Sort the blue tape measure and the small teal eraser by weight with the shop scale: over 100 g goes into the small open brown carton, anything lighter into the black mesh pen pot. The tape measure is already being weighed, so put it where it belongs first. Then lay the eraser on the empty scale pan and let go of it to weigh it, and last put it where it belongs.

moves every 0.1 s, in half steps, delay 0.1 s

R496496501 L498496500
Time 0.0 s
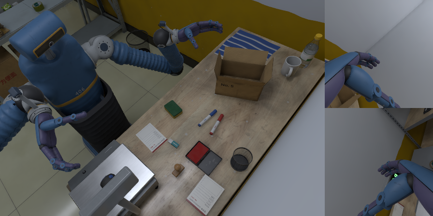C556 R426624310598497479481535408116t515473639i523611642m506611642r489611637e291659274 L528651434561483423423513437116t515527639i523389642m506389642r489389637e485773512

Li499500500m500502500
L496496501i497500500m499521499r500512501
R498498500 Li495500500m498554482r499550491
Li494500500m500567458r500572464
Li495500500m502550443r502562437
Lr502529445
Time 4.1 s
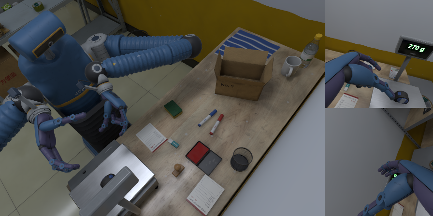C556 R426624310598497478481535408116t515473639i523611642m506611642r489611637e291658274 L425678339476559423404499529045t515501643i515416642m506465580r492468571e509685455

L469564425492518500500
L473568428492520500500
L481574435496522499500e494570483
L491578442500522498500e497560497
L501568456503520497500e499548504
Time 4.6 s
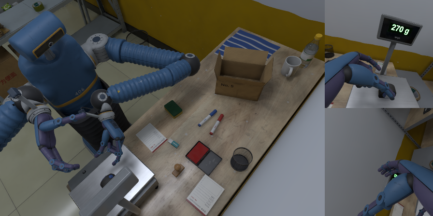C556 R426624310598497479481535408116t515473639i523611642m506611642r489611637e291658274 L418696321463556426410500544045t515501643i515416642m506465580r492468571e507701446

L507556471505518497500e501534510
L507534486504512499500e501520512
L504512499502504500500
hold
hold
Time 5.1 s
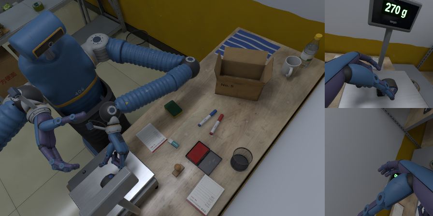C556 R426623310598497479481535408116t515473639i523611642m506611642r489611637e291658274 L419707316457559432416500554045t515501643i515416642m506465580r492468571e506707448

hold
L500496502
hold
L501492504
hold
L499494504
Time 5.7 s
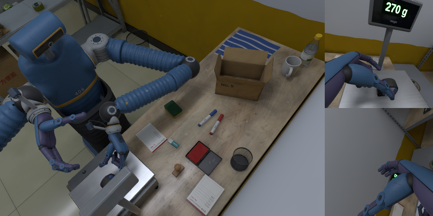C556 R426624310598497479481535408116t515473639i523611642m506611642r489611637e291658274 L419707316457559432416500554045t515501643i515416642m506465580r492468571e506707448

hold
hold
L492518494
L483542484
L482554478e488538476
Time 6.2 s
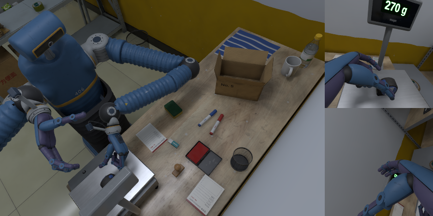C556 R426623310598497479481535408116t515473639i523611642m506611642r489611637e291658274 L418710315457559432416500554045t515501643i515416642m506465580r492468571e506708447

L484550479e489534480
L486540485e490530486
L490526492
L496512499
hold
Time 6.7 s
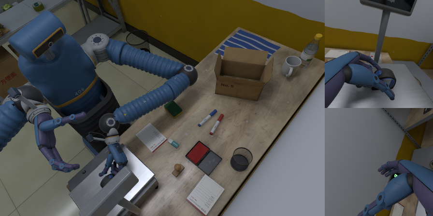C556 R426623310598497479481535408116t515473639i523611642m506611642r489611637e291658274 L414721310457559432416500554045t515501643i515416642m506465580r492468571e503717442

L500498502
hold
Lt500498500i500502500
Lt500495501i500505500
Lt500492501i500508500
Lt500490501i500510500
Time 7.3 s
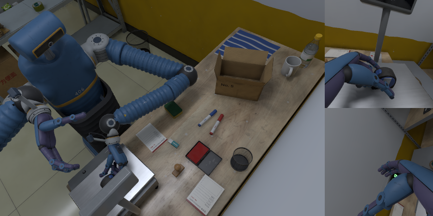C556 R426624310598497479481535408116t515473639i523611642m506611642r489611637e291658274 L414722310457559432416500554039t516497643i515421642m506465580r492468571e503717442

Lt499488501i500511500
Lt499488501i500511500
Lt499488500i500511500
Lt499498500i500501499m500502500r500500499
Lt500488501i501512495m500502497r500500497
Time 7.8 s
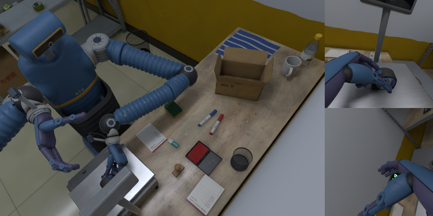C556 R426624310598497479481535408116t515473639i523611642m506611642r489611637e291658274 L414722310457559432416500554023t516485644i515431643m506464580r492468571e503717442

Lt500476501i502524490m500500496r500500496
L500494502t501468500i503529489m501500496r500500496
L501480506t500471499i503528489m501500496r500500496
L505464511t500473497i504533487m501500496r500499496
L508444515t499475497m500500496r500499496e508468506
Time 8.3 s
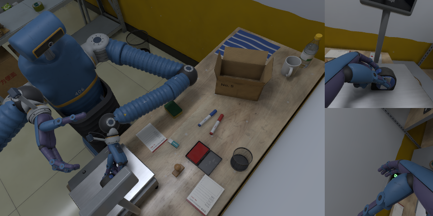C556 R426624310598497479481535408116t515473639i523611642m506611642r489611637e291658274 L414720310457559432416500554014t517477646i515432642m506464577r492468565e503716442

L508438516m500500496r500499497e508462506
L505458513t500476498i501532487m500500496r500499497
L501482506
Lt502476498i500533486m501500496r500499497
hold
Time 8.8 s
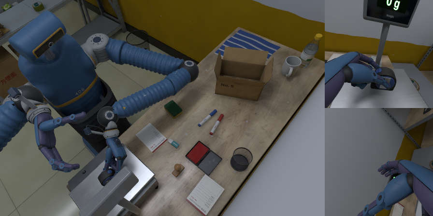C556 R426624310598497479481535408116t515473639i523611642m506611642r489611637e291658274 L416711312457559432416500554014t515476646i517431643m506462575r491466560e505710443

L504494507r499498498
L522480523500500498500m500500496
L546466542499498496500e521482557
L569464559499498496500e528478586
L582470570499498496500t499476498m500500496e527484605
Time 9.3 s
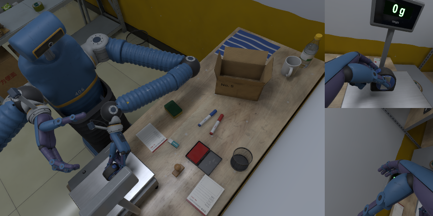C556 R426623310598497479481535408116t515473639i523611642m506611642r489611637e291658274 L423706318458560431415502553015t517476646i512432642m506462571r491464557e507707449

R501498504 L587474573501498498500e525490613
L586474571e517488613
L584478571500496500500e513490616
L585478573500496498500e507490618
L587480573501496498500t498476498m501501497e501490615
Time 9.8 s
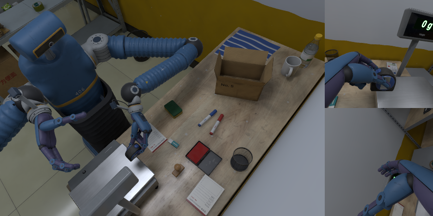C556 R426624310598497479481535408116t515473639i523611642m506611642r489611637e291659274 L448701338462561430414503550015t516476646i512431642m506462569r491464557e514703486

L586480571e494490613
R497496503 L586480571502498500500e489488612
L587484573502496500500e485490611
L586482571e482494606
L586482571502496500500e478494601
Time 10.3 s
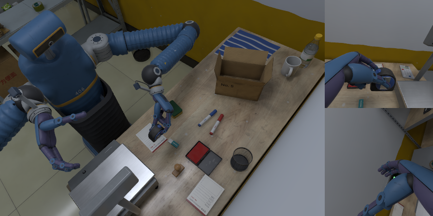C556 R426623310598497479481535408116t515473639i523611642m506611642r489611637e291658274 L472697357464562430412503548014t515476646i512432642m506462568r491464557e511699517

L586484571502494500500e475492595
L584480571t497476497i506533486e470490594
L582484572500496500500e468494587
L584484571500494500500e467494581
L584486569502494500500i506532487e468494570
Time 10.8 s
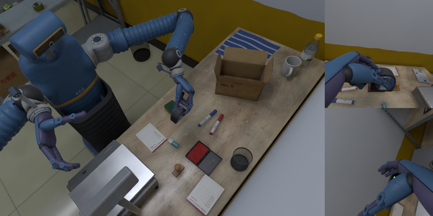C556 R426623310598497479481535408116t515473639i523611642m506611642r489611637e291659274 L493694374467562429411503545015t514477646i512432642m506462568r491464557e504697537

L584482569502494500500e469492564
L582484570500492500500e468494560
L582484570500490500500
L582482572500488500500
L582486572500486502500
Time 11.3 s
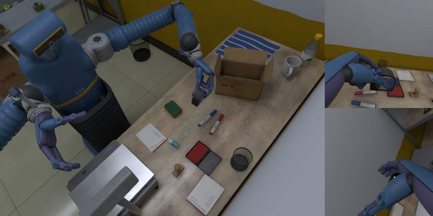C556 R426623310598497479481535408116t515473639i523611642m506611642r489611637e291658274 L517691393472562427407502538015t514477646i513431642m506462568r491464557e495695556

L580484572506482500500
L578482573512480497500
L578480571521484493500
L578480569529488491500
L579480567534492489500
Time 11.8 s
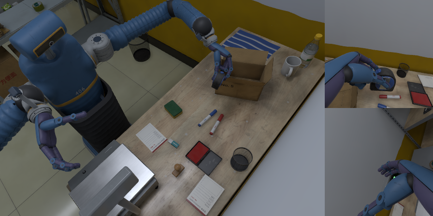C556 R426623310598497479481535408116t515473639i523611642m506611642r489611637e291659274 L540688412484571431403501524015t514477646i513431642m506462568r491464557e489694565

L579482567537496491500e516488481
L579486567537498491500
L579488567537498491500
L577492565537498493500t497476497
L573494560535498493500
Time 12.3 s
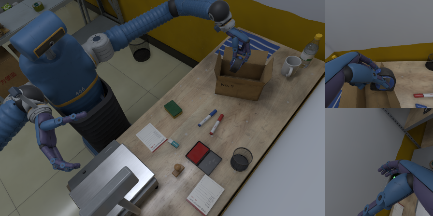C556 R426623310598497479481535408116t515473639i523611642m506611642r489611637e291659274 L565687434492591460402501521015t514477646i513431642m506462568r490464557e493691559

L560498549531498494500
L542498535524500496500
L521496519514500497500
hold
R496496501
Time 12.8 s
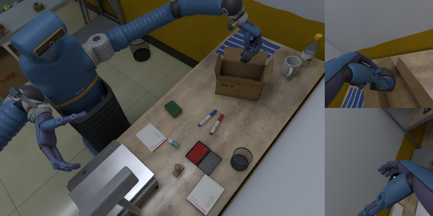C556 R426624310598497479481535408116t515473639i523611642m506611642r489611637e291659274 L576688443495597476402500521016t514477645i513431643m506461568r491464557e496691555

hold
hold
hold
L496494499
L493494498
hold
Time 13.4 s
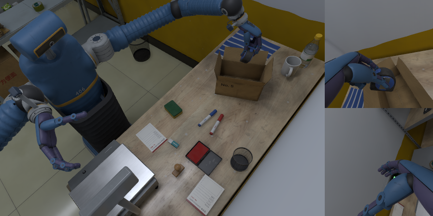C556 R426623310598497479481535408116t515473639i523611642m506611642r489611637e291659274 L575688442495597476402500521016t514477645i513431643m506461568r490464557e496691555

hold
hold
L499524502
L499558504
L499582504
L499590502
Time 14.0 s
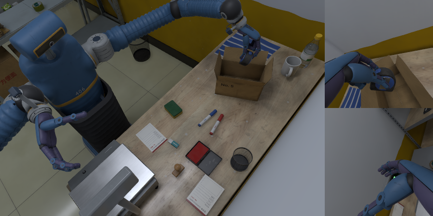C556 R426623310598497479481535408116t515473639i523611642m506611642r489611637e291659274 L576694443495597476402500521016t514477645i513431643m506461568r491464557e494692557

L498596499e487508522
L498596500
L496592501
L496594501
L496588501
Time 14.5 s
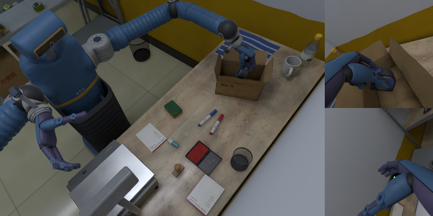C556 R426623310598497479481535408116t515473639i523611642m506611642r489611637e291659274 L576721443495597476402500521016t514477645i513431643m506461568r490464557e490695563

L498576500
L498556500
L498538500
L496518501
Lt497476498i505532488
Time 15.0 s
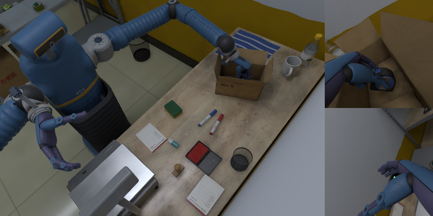C556 R427623310598497479481535408116t515473639i523611642m506611642r489611637e291659274 L576741443495597476402500521016t514477645i513431643m506461568r491464557e489698565

hold
hold
Li504533486
L498496499t499482499i503526491
Lt500494500i501509498m500500499
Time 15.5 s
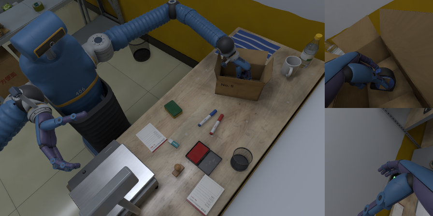C556 R426623310598497479481535408116t515473639i523611642m506611642r489611637e291659274 L576742443495597476402500521016t513477645i515431643m506461568r491464557e489698566

Lt500501500i499500500m500500499
Li499500500m500500499
Lt499501500i500500499m500500499
Li500500499
L498494500t499503500i501498499
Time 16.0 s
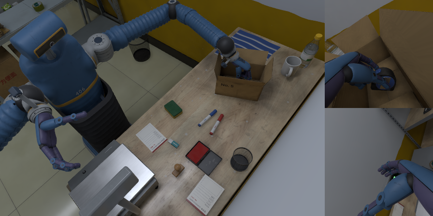C556 R426623310598497479481535408116t515473639i523611642m506611642r489611637e291659274 L576742443495597476402500521019t514479645i514428644m506461568r490464557e489698566

Lt499510499i500495499m501502503r500502504
Lt500511499i501496499m501501504r500502506
Lt500508499i500499500m501504506r501502506
Lt500503499i500503500m500501505r501501507
Lm500500505r501502506
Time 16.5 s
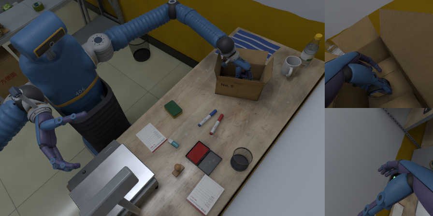C556 R426623310598497479481535408116t515473639i523611642m506611642r489611637e291659274 L576742443495597476402500521031t515490645i515424642m507463571r491467563e489698565

Lm500500503r500501505
Lt500499500m500500503r500501503
hold
L496490501
L496470501m500500502
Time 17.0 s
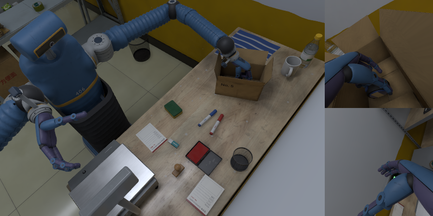C556 R426623310598497479481535408116t515473639i523611642m506611642r489611637e291659274 L576742443495597476402500521030t515490644i515427642m506463576r492469570e489698565

L498444500
L498414499m500501502
L498394499t499498500i500502500m500503504
L496384499
L496382499t500495501i501505499m500502500r500500498e517482477
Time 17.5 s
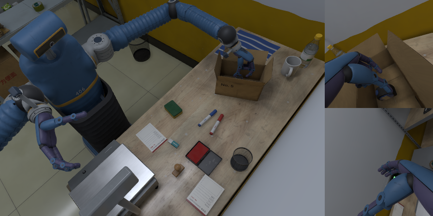C556 R426623310598497479481535408116t515473639i523611642m506611642r489611637e291659274 L576723443495597476402501521029t515490644i515428642m506464578r492469570e490696564

L498384500t499497500i500503500m500501502r500500501
L498390500500502500500t499497500i500503499m500501501r499500500
L493412498505508495500t499497500i500503499m501501499r500499498
L488434495509514487500t499500500i500500501m500501502r500500501
L483452492514520482500t499499500i500498501m500501501r500500501
